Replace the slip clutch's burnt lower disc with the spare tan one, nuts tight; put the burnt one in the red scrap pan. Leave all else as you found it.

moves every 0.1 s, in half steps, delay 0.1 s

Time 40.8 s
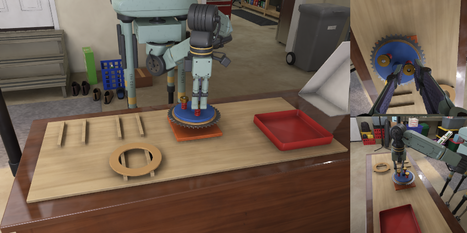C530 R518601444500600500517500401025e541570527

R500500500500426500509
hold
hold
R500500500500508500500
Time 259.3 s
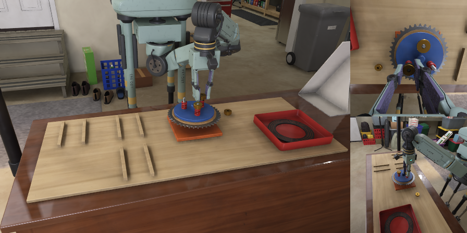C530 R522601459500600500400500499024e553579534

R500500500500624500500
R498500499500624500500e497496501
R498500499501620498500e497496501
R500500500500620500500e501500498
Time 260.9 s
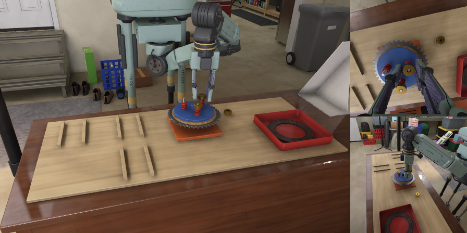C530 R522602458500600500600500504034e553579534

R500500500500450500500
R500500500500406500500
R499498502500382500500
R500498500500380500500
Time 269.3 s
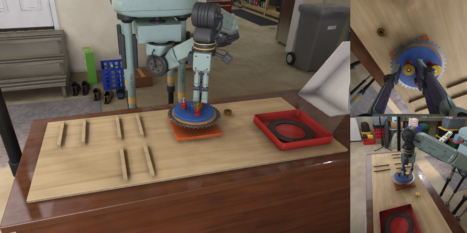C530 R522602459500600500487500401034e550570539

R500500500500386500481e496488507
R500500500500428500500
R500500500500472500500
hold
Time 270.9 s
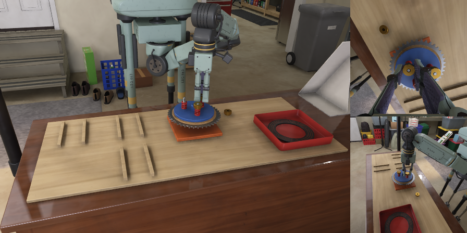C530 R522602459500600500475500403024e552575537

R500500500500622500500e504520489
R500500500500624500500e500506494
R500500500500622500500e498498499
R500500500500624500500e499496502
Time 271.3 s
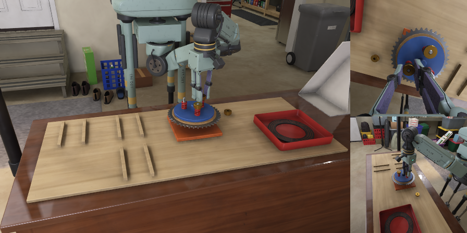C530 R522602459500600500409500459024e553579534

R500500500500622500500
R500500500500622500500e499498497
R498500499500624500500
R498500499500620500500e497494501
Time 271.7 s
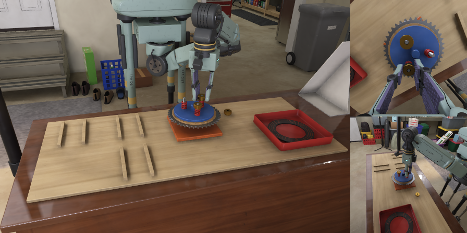C530 R522602458500600500410500544024e553579534

R500500500500624500500
R500500500500624500500e499496502
R500500500500624500500e499496502
R497500501500624500500e497492501
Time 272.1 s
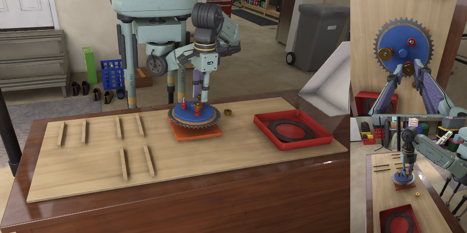C530 R522602458500600500489500599024e553579534

R499500502500622500500e500498500
R499500502500622500500e501502498
R499500502500622500500e500500500
R499500502500624500500
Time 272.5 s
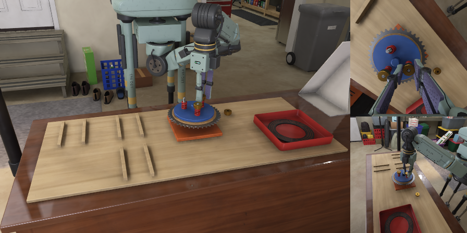C530 R522602458500600500562500578024e553579534

R499500502500622500500e499498502
R499500502500616500510
R499500502500574500500
hold
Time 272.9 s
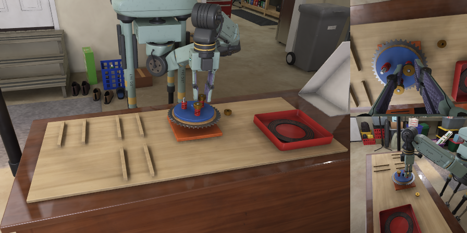C530 R522602459500600500600500507028e553579534

hold
R500500500500492500500
R501500498500450500500e497482510
R501500498500406500500
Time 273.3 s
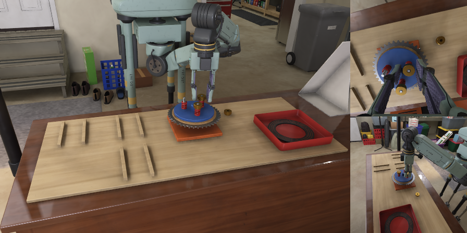C530 R522602459500600500600500507034e553580534

R500498500500380500500
R499500502500380500500
R500500500500380500500
R500500500500378500500
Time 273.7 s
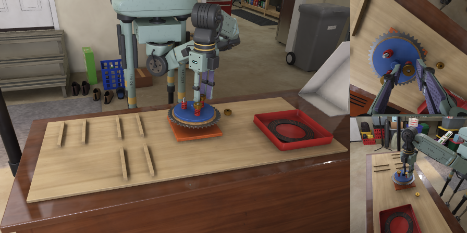C530 R522602459500600500561500579034e552574537

R500500500500376500500e495484509
R502500501500378500500e499494504
R501500498500380500500e499500502
R500498500500378500500e501502498
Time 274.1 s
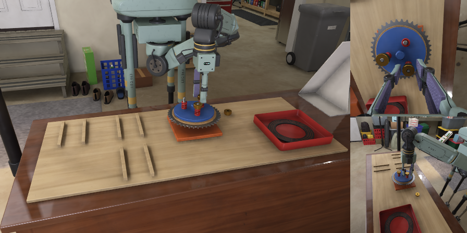C530 R522602458500600501466499594034e550570539

R500498500500378500500e500500500
R500500500500376500500e503504499
R500500500500378500500e499498502
R500500500500376500500e502502501
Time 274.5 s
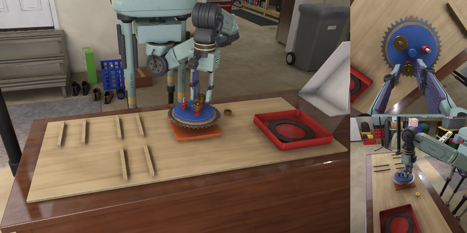C530 R522602459500600500410499543034e551571539

R500500500501378498500e499498502
R500502500500380500500e501502498
R500500500500376500500e499496504
R500500500500376500500e499500502
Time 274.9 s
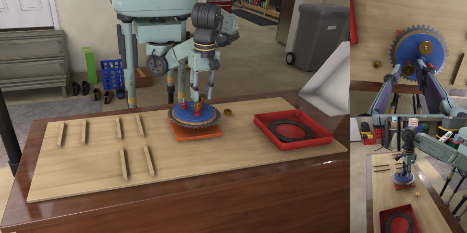C530 R522602458500600500410500457034e551570539

R500498500500378500500e500500500
R500500500500380500500e502502501
R500500500500378500500e503504499
R500500500500376500500e499498502
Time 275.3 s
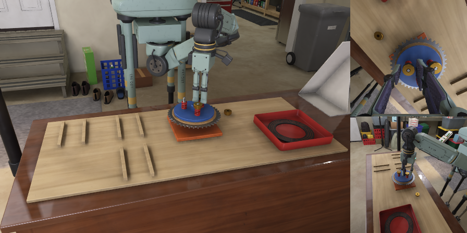C530 R522602458500600500477500403034e551570539

R500500500500378500500e500500500
R500500500500384500481e497496501
R500500500500426500500
R500500500500472500500
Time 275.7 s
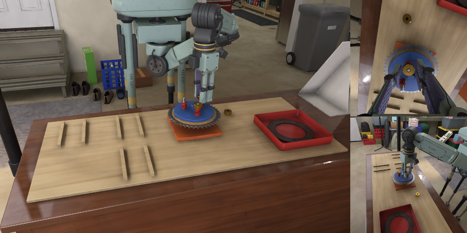C530 R522602458500600500557500418031e551570539

hold
hold
R500500500500500500500
hold
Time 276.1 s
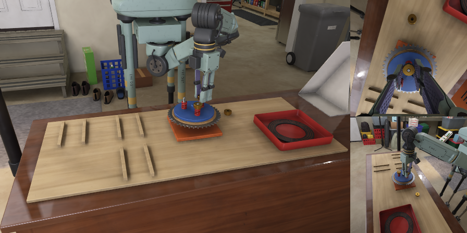C530 R522602458500600500561500421025e550569540

hold
hold
hold
R500500500500548500500
R500500500500598500500
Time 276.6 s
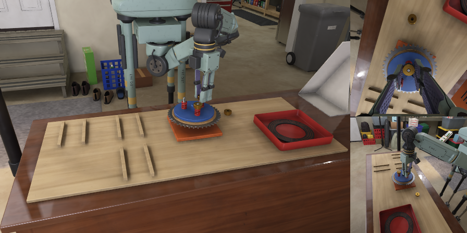C530 R522602458500600500561500421025e550569540

R500500500500620500500
R500500500500620500500
R500500500500620500500e509536478
R500500500500622500500
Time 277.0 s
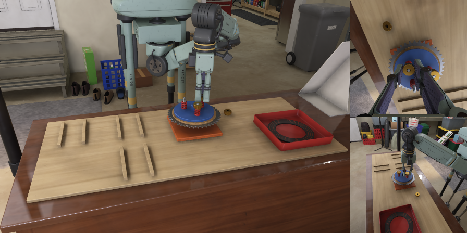C530 R522602459500600500488500401025e552575537

R500500500500622500500e502510492
R500500500500622500500
R500500500500620500500e497496501
R500500500500622500500
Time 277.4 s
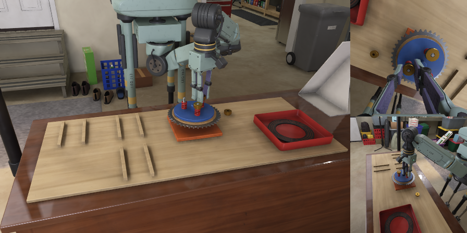C530 R522602459500600500415500447025e553580534

R500500500500620500500e500500500
R500500500500620500500e499496502
R498500499500624500500
R498500499500622500500e499498502
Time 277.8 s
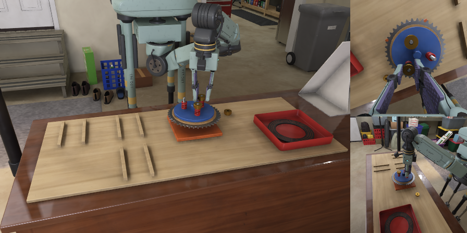C530 R522602459500600500409500542025e553580534

R498500499500620500500e499496502
R500500500500622500500e500492506
R500500500500624500500
R500500500500622500500e501498504
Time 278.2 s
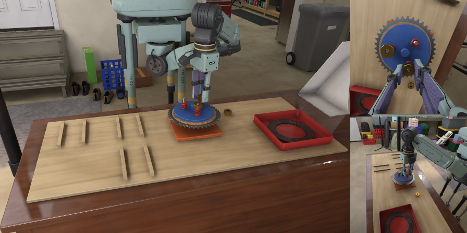C530 R522602458500600500464500593025e553579534

R497500501500622500500
R497500501500622500500e499498502
R499500502500622500500e501498503
R499502502500618500500e502504501
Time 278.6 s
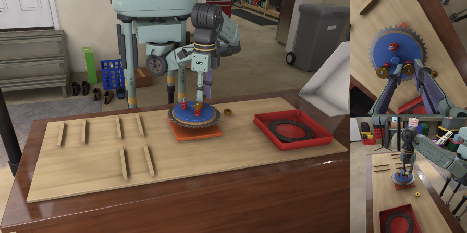C530 R522602458500600500550500587025e553579534

R499502502500610500500e500498500
R499502502500594500500
R499500502500574500500
R500500500502556501500
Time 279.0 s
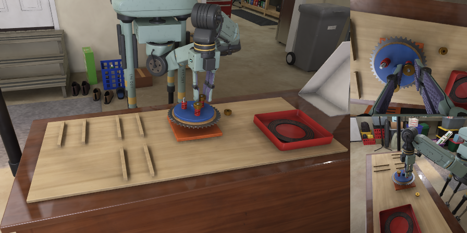C530 R522602458500600500596500528025e553579534

R500500500500532500500
hold
R500500500500504500500
hold
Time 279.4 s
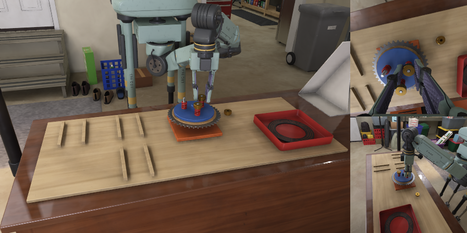C530 R522602459500600500600500503025e554581533

hold
R500500500500502500510
R500500500500502500509
hold
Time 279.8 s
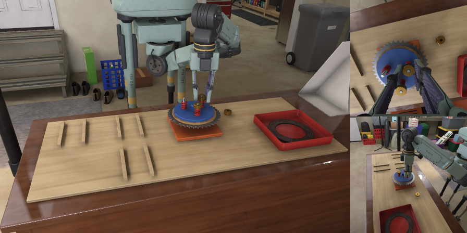C530 R522602459500600500600500502028e554581533

hold
hold
hold
R500482500
R502464501500494500500e486472504
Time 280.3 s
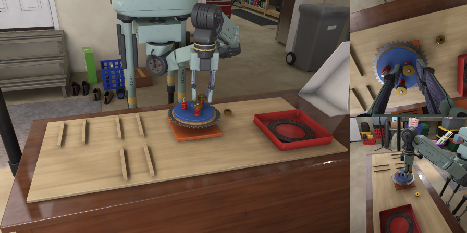C530 R522602459500600500600500502034e554581533

R510460507500470500500e489464513
R525472514500442500500e500470527
R543488524500412500500
R555500532500394500500
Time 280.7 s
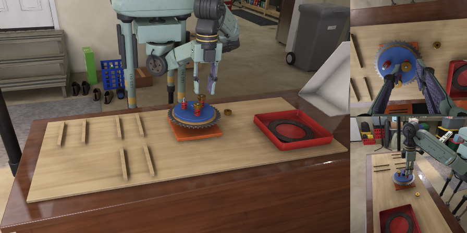C530 R524595460500600500597500523034e552575536

R561510539500386500500
R562518537500384500500
R560530536500382500500
R555538532500384500500
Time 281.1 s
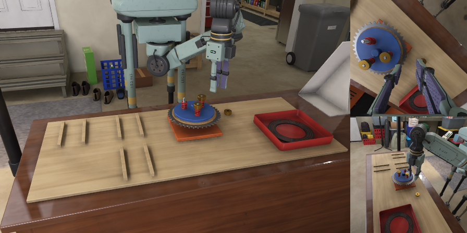C530 R536597468500600500550500587034e556572548

R546550527500384500500e520508549
R537558522500382500500e520514542
R527564515500386500500e520522530
R518564510500392500500e520526523
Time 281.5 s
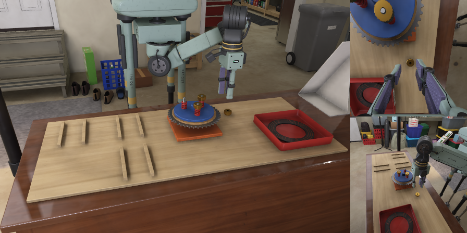C530 R546607474500600500468500595034e560573559

R507554504499414502500
R503538503500438500500
R499518502500468500500
R500506500
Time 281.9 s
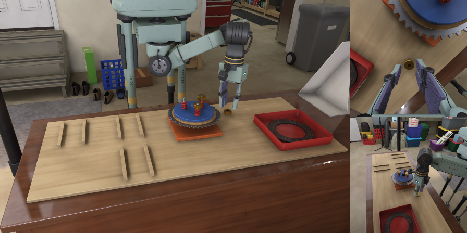C530 R549619475500600500418500557034e563576562

hold
hold
R500516500
R497530501
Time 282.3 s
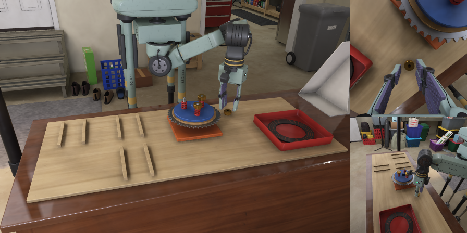C530 R549620475500600500415500553034e563576563

R499530502
R500516500500500500482
R500506500
hold
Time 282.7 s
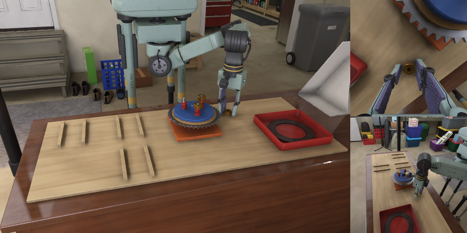C530 R549625475500600500415500553034e564578563

hold
R500500500
hold
hold
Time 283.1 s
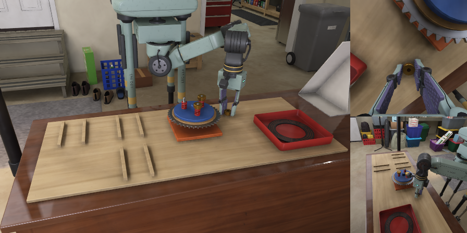C530 R548625475500600500415500553025e564578563

hold
hold
hold
hold
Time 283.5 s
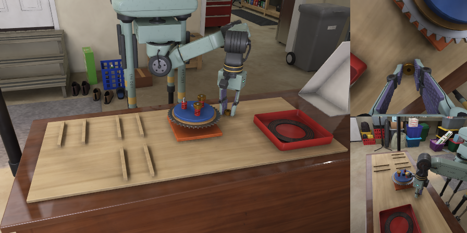C530 R548625475500600500415500553025e564578563

hold
R500478500
R500454500500494500500
R494434498500462500500e489484488
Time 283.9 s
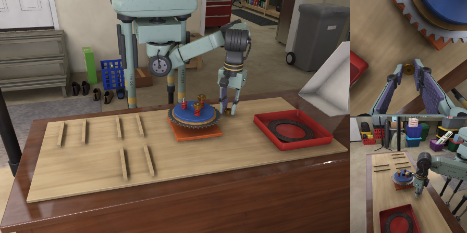C530 R549622475500600500415500553025e564577563

R489426494500424500500e485480482
R475424488500400500500e479474472
R460426481500392500500e476476463
R443438473501388498500e470472457
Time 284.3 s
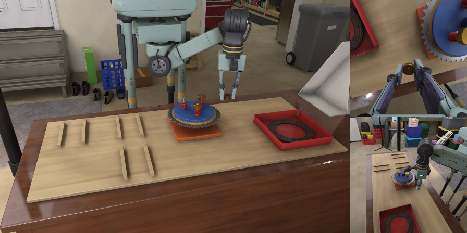C530 R544605473500600500401500490025e559571557

R433448468500384500500e465472451
R425462465500386500500e460466454
R420472462500382500500e459474451
R420482462500384500500e465488447
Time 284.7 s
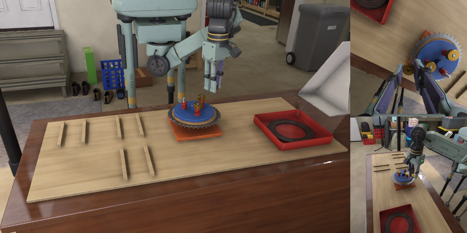C530 R531596467500600500433500426025e553567550

R418488461500384500500e468500441
R420494462499386502500e468502443
R425502465498396499500e468502450
R445512474498416499500e477502467
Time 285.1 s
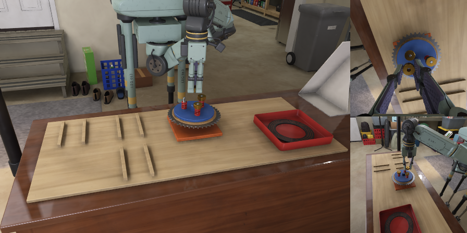C530 R514594458500600501510501401025e546565538

R469518486500444500500e490502484
R487514494499468502500
hold
hold
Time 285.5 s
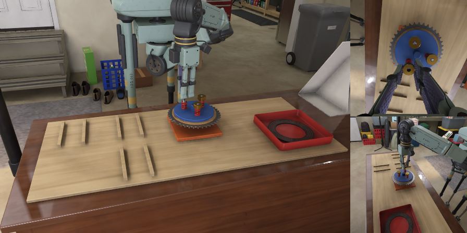C530 R507597455500600500544500410025e543565533

hold
R500502500
R500506500e506512496
R500508500e509520490
R500508500e509522490
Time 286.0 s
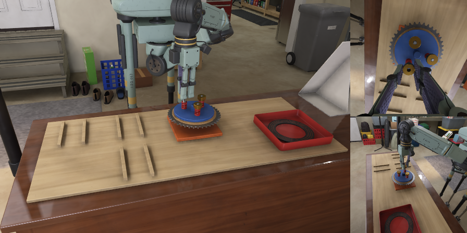C530 R508598455500600500544500410025e543566533

R500510500e508516494
R500510500
R500510500
R500510500
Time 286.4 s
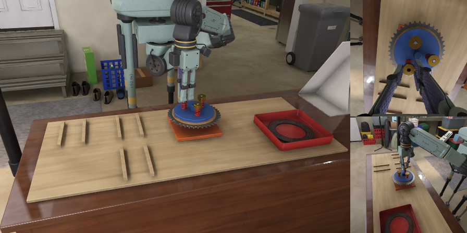C530 R507600455500600500544500410025e545569531

R500506500
hold
hold
R500502500500550500500
